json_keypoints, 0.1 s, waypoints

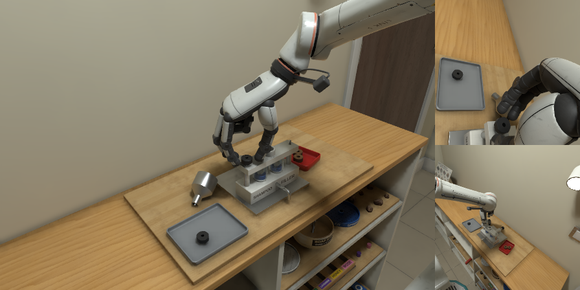R 555 81 152, 1 -1 -100, 54 84 0, 34, tips 21 39 176, 34 94 178, 9 94 178, -14 57 94, -30 56 84. Base. Camera 63 507 577, 70 -49 -52, -59 -81 -4
{"arm": {"points": [554.4, 81.3, 271.7, 541.0, 57.9, 151.6, 570.0, 103.3, 151.7], "thumb": [21.2, 38.6, 176.3], "index": [33.5, 93.6, 178.2], "middle": [8.7, 94.1, 177.7], "ring": [-14.0, 57.2, 93.5], "little": [-30.0, 55.8, 84.3]}, "base": [0.0, 0.0, 0.000]}

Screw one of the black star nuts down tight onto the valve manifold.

{"arm": {"points": [555.6, 80.1, 270.6, 551.1, 53.2, 150.7, 560.5, 106.5, 150.6], "thumb": [21.4, 38.5, 176.8], "middle": [8.7, 93.9, 177.6], "ring": [-14.2, 57.5, 93.0], "little": [-29.7, 56.3, 84.3]}, "base": [0.6, 0.6, 0.000]}
